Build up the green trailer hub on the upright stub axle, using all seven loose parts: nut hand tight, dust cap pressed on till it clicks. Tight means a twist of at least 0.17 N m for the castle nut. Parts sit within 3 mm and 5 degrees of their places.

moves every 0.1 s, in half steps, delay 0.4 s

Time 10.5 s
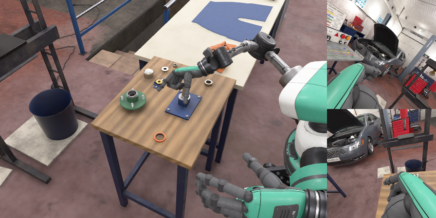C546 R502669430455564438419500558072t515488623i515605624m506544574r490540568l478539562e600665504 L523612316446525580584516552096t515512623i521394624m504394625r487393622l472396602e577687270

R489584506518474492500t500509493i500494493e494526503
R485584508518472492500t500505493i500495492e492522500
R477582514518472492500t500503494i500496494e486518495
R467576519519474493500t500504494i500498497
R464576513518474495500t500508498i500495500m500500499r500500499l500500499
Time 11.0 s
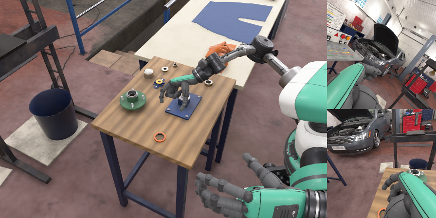C546 R501684430469573439411500545046t515504623i515587621m506544574r490540566l479539560e600669505 L523612316446525580584516552096t515512623i521394624m504394625r487393622l472396602e577687270

R463578505518474495500t499501497i499501500m500500501r499500500
R471568496517476496500t499499498i499501499m500500501
R483554492514482499500r500500501
R494534495508490500500t500499499
hold
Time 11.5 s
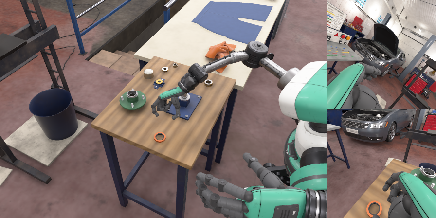C546 R494706433489584447402500521033t515514614i515580614m506544574r490540566l479539560e595675503 L523612316446525580584516552096t515512623i521394624m504394625r487393622l472396602e577687270

R501500499
hold
hold
hold
R495516493
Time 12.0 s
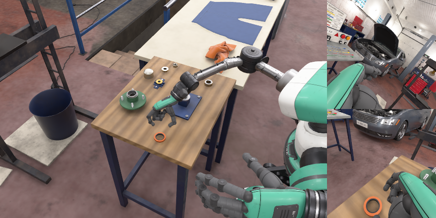C546 R491716433496588453400500510036t515511612i515582613m506544575r490540566l479539559e590679499 L523612316446525580584516552096t515512623i521394624m504394625r487393622l472396602e577687270

R492536488e488506492
R491550483
R491550483501500501500
R492548482
R495538485
R498522490
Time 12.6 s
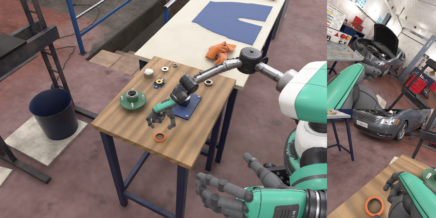C546 R490720431496588453400500510037t515511612i515582613m506544575r490540566l479539559e588680498 L523612316446525580584516552096t515512623i521394624m504394625r487393622l472396602e577687270

hold
hold
Ri501500500
Rt500503497i501497496
Rt500505495i501495494
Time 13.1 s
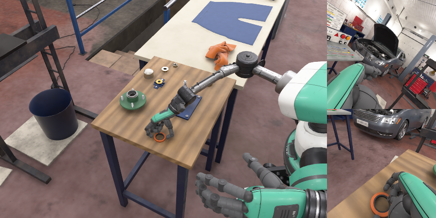C546 R488730427495588453400499510036t515512611i515582613m506544575r490540566l479539559e586684496 L523612316446525580584516552096t515512623i521394624m504394625r487393622l472396602e577687270

R499506499t500505496
R500502500t500505498i500496499
Rt500501500i500499500m500500499r500500499
Rt500503500i500496500m500500497r500500498l500500498
Rr500500497
Rt501504499i501495498m500500497r500500497l501500497
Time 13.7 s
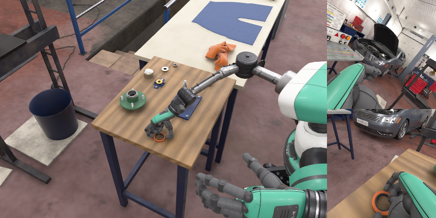C546 R488731427495588453400500510030t516516607i516578608m506544575r490540566l479539559e585684496 L523612316446525580584516552096t515512623i521394624m504394625r487393622l472396602e578687269

R500502500t501505498i501495498m500500497r500500497
Rm500500497r500500497l501501498
Rm500500497r500500497l500500498
hold
Rt499503499m500500497r500501498l500501498
hold
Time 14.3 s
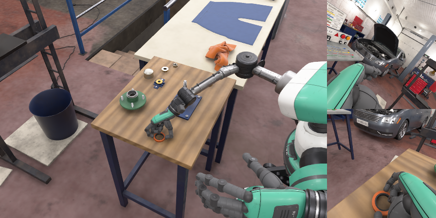C546 R488731427495588453400499510028t517517607i516577607m506544570r490540562l479539556e586684496 L523612316446525580584516552096t515512623i521394624m504394625r487393622l472396602e577687270

hold
R500492500m500501498r500501499l500501499
R501484501
R501474501
R503466503r499501499
R509446514500506500500e513474509
R518428527500510500500e521464516
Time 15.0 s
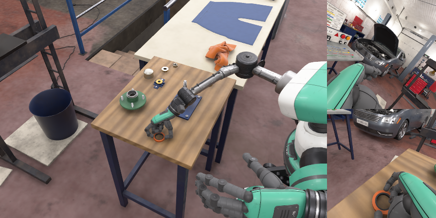C546 R488731427495588454400500510028t517518607i516577607m506544565r490541559l479541553e586684496 L523612316446525580584516552096t515512623i521394624m504394625r487393622l472396602e577687270

R528420544500514500500e538462526
R535424553499514499500
R540426563499514499500
R543436569500514500500
R545442573500514500500
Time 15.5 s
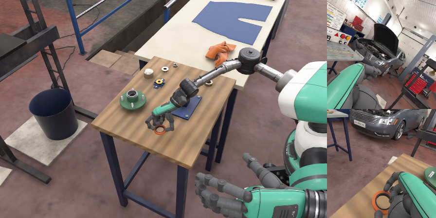C546 R490719430493588454401499514028t516518607i516577607m506545564r490542557l478542552e588679498 L523612316446525580584516552096t515512623i521394624m504394625r487393622l472396602e577687270

R548444575500514500500
R549452580499514499500
R551458581499514499500e563492522
R551470584501514499500
R552478582501514499500
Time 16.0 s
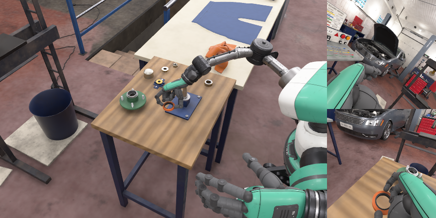C546 R500701447486588455404499527028t516518607i516577607m506545564r490542557l478542552e602674507 L523612316446525580584516552096t515512623i521394624m504394625r487393622l472396602e577687270

R543490571500512500500
R532500554500510500500
R517504529
hold
R500500500
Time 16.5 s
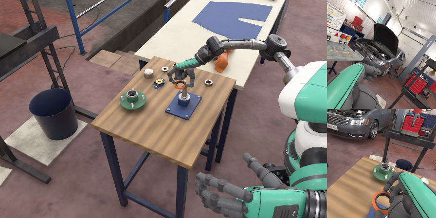C546 R512691469481588457408499540028t516518607i516577607m506545564r490542557l478542552e619674513 L523612316446525580584516552096t515512623i521394624m504394625r487393622l472396602e577687270

hold
hold
R503500500502500504500
R507502498505500510500
R506512497505500510500
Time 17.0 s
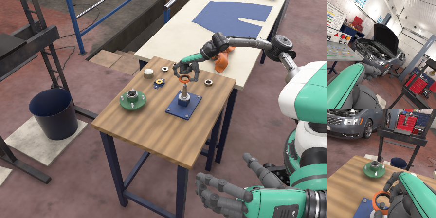C546 R516692477479588458410499544028t516518607i516577607m506545564r490542557l478542552e625675515 L523612316446525580584516552096t515512623i521394624m504394625r487393622l472396602e577687270

R504526498503500506500
R500544500
R499560501
R500572500
R501574501
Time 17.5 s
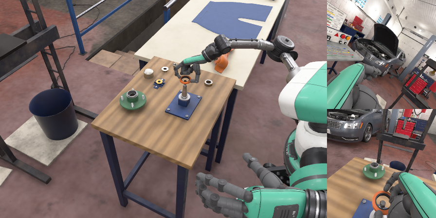C546 R517693477474588460410493544028t516518607i516577607m506545564r490542557l478542552e628676515 L523612316446525580584516552096t515512623i521394624m504394625r487393622l472396602e577687270

R501562501
R500544500
R500530500
R501522499
R501510499
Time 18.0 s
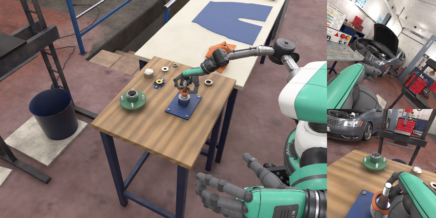C546 R517710477474588460410493544028t516518607i516577607m506545564r490542557l478542552e631681516 L523612316446525580584516552096t515512623i521394624m504394625r487393622l472396602e577687270

hold
hold
Rt500502501i500495501
Rt502498508i499502510m500500502
Rt500489515i498515516r500500502l501499501
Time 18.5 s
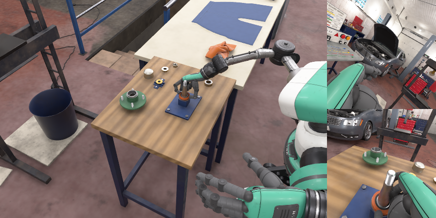C546 R517716477474588460410493544028t517518607i516577607m506545564r490542557l478542552e632682516 L523612316446525580584516552096t515512623i521394624m504394625r487393622l472396602e577687270

Rt495478515i498531512m500499504r500499504l500500502
R499502499t497474508i500519506m500499508l501498504
Rt500483501m500499505r500499506l501498506
Ri501501500m500500504
Rt501497499m500500504r500499503
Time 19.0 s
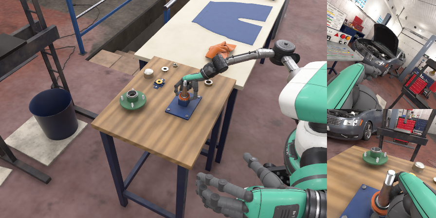C546 R517716477474588460410493544041t517511619i514589622m506545565r490542559l479541553e632682516 L523612316446525580584516552096t515512623i521394624m504394625r487393622l472396602e577687270

Rr500500501l500500501
Rm500500505
Rm500500506
R498496496t499511502i500495502m500500504
R500488500t499516502i500490502m500501502
R505468507499502501500t500516501i500489501
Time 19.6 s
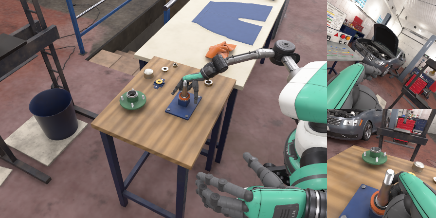C546 R517716477473588460411493544071t516488623i515605624m506543572r490540566l479539559e632682516 L523612317446525580584516552096t515512623i521394624m504394625r487393622l472396602e577687270

R514438521496508502500t500511500i500488500
R530420538493516502500t500510500i500490500
R548418551490520502500t500507500i500489500
R563434562489520503500i500497500
R576456568489520503500t501516498i501487499m500500498r500500498l500500499
R583478572490522505500t500501500i500497500m500500499r500500501l501500500
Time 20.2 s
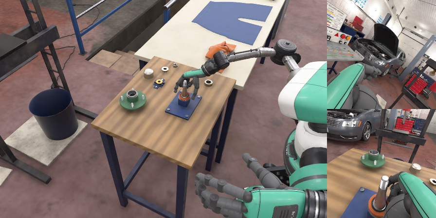C546 R518710479472587459412493546047t515506625i515592626m506544575r490540566l479539559e634682516 L523612316446525580584516552096t515512623i521394624m504394625r487393622l472396602e577687270

R587498571489522506500t500509499i501488499m500500499r500500499l500500499e598526475
R587518571489522506500t499493500i499503500m500500501r500500501l500500501e597536467
R586536569489522506500t500495500
R580552564489522506500
R571570556490522505500i500502500
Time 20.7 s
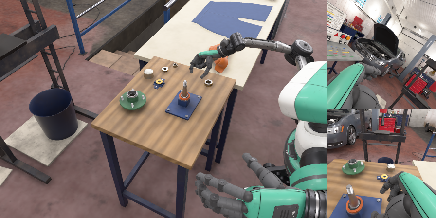C546 R534695496461582458423495563025t516520624i516577625m506544573r490540565l479539559e653682514 L523612316446525580584516552096t515512623i521394624m504394625r487393622l472396602e577687270

R555574544492520506500e557520455
R530572527493516505500
R509554514497512503500
R502526504499506501500
R500506500
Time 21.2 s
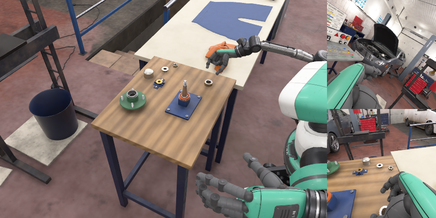C546 R555706514448575460438498578032t515515624i515579625m506544574r490540566l478539560e678690503 L523612316446525580584516552096t515512623i521394624m504394625r487393622l472396602e577687270

hold
hold
R492512500
R482524500
R474532498
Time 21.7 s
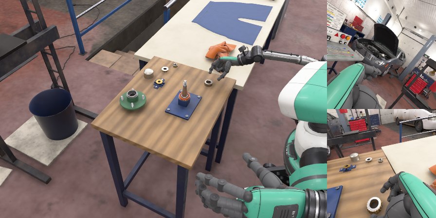C546 R558717518442572462445500583032t515514624i515580625m506544574r490540566l478539560e683692499 L523612316446525580584516552096t515512623i521394624m504394625r487393622l472396602e577687270

R474534496
R478532494
R484526494
R491514498
hold
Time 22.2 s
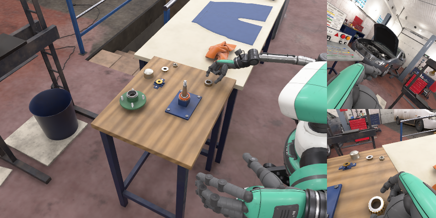C546 R554722518442572462445500583032t515514624i515580625m506544574r490540566l478539560e681691501 L523612316446525580584516552096t515512623i521394624m504394625r487393622l472396602e577687270

hold
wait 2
R500500500t500503500i500497500
R500502500t500506500i500495500
Ri500495500
Rt500504500i500495500
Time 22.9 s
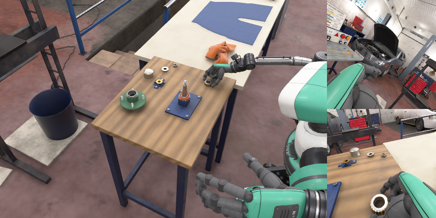C546 R551726517442572462445500583032t515514624i515580625m506544574r490540566l478539560e678690503 L523612316446525580584516552096t515512623i521394624m504394625r487393622l472396602e577687270

Rt500504500i500495500
Rt499500500i500498500
Rt500505499i501494499m500500499r500500499l501500499
Rt500512498i501488498m500500497r500500497l501500497
Rt501517496i502483496
R501498499m500500497r500500497l501500497
R501492499t501518496i502482496m500500497r500500497l501500497
R500482500m500500497e497506500
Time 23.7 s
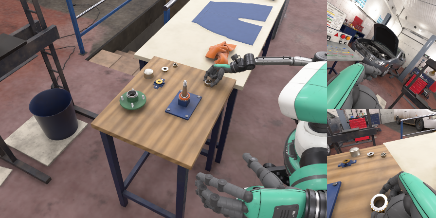C546 R551727517442572462445500583024t515520624i515573625m506544574r490540566l479539560e678690503 L523612316446525580584516552096t515512623i521394624m504394625r487393622l472396602e577687270

R499470499m500500497r500500497l500500498e497508500
R496458496500498500500m500500497l500500498
R487438485500496500500i502483496m500500497r500501497l500501498
R473418473500494500500
R460412458500492500500m500500497l500501499
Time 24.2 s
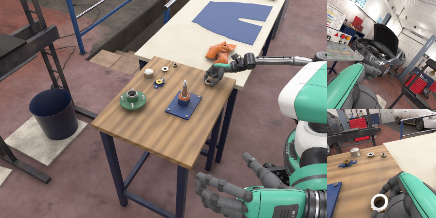C546 R551725517442572462445500583022t515521624i515572625m506544569r490540561l479539555e678690503 L523612316446525580584516552096t515512623i521394624m504394625r487393622l472396602e577687270

R452416449500490500500
R445422442500490500500m500501498r500501499l500501499
R439430439500492500500
R436438434500492500500
R434446430500492500500r499501499l500501499
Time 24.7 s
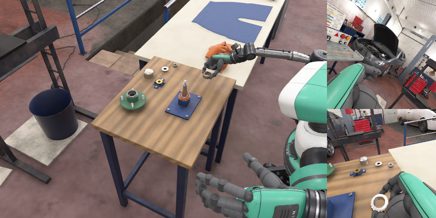C546 R546708511444572460441500581022t515521624i515572625m506544565r490541558l479540552e672689507 L523612316446525580584516552096t515512623i521394624m504394625r487393622l472396602e577687270

R431456427499492501500
R430466428499492501500
R439484437501492501500
R452496451501494501500e444482503
R476502473e472488501
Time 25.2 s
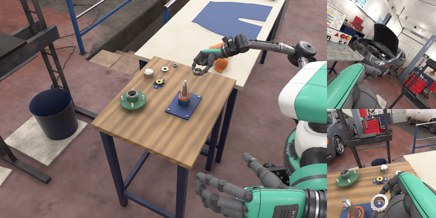C546 R531691494448573455435500576022t515521624i515572625m506545563r490542557l478542551e652683515 L523612316446525580584516552096t515512623i521394624m504394625r487393622l472396602e577687270

R494498492e492494500
Re500498500
hold
hold
R503514500
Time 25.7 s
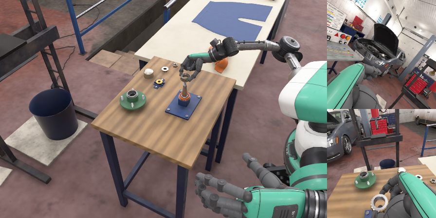C546 R517687479450572453431500572022t515521624i515572625m506545563r490542556l478542551e635677516 L523612316446525580584516552096t515512623i521394624m504394625r487393622l472396602e577687270

R503528500
R500542500
R500552500
R500566500
R501572501
